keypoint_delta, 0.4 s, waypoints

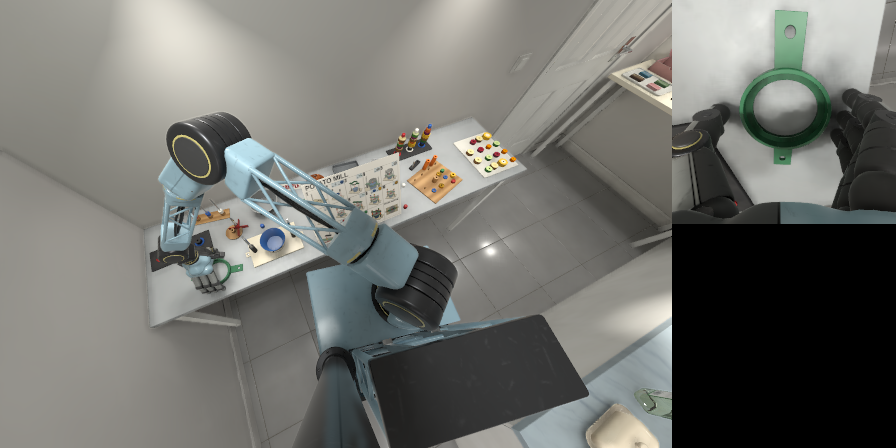R -524 959 260, 1 100 0, 21 0 -98, 141, tips 0 -83 176, 30 81 178, 0 81 178, -30 81 178. Base. Camera 984, 0 89 45, 100 0 0

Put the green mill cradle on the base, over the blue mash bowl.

R500500500504500478494500522t500512500i500488500m500488500r500489500 B500500500
